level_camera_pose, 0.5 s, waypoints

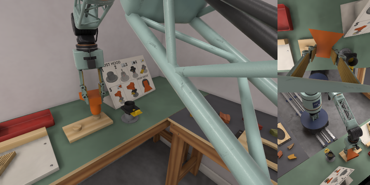R -225 341 639, 0 100 0, 88 0 47, 57. Camera 487, 0 44 90, 100 -1 0
R444585410500600500588500547057

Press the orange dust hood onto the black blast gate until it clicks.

R447573410500600500599500489047
